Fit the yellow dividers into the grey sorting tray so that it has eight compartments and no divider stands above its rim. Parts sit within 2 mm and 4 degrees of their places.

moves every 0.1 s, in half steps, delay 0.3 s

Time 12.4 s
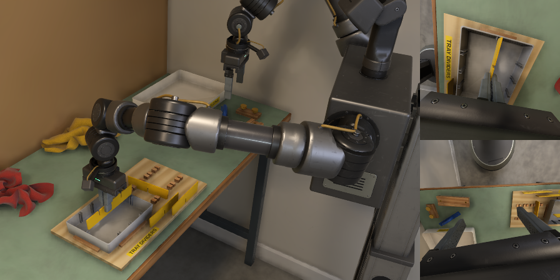C534 R529675589500600500464500407110e577575621 L441730507500600499414500552002e485636471

L500502498
L500504498
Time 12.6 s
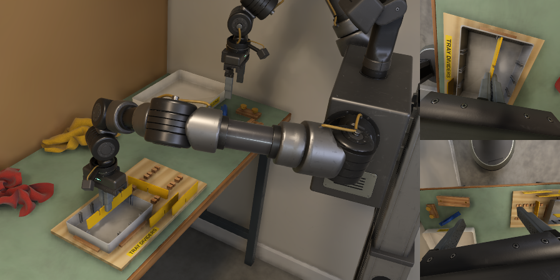C534 R529675589500600500464500407110e577575621 L441730508500600500415500552002e485636471

L500506498
L500508500
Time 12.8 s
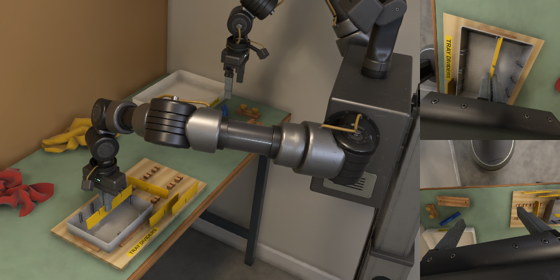C534 R528675589500600500464500407110e577575621 L441730507500600500415500552002e485636471

L500512500
L500512500
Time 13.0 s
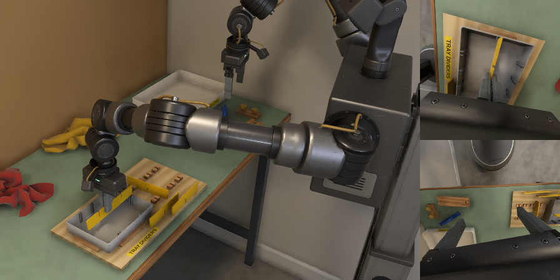C534 R529675589500600500464500407110e577575621 L441731507500600500415500552002e485637470

L500512500
L502512500
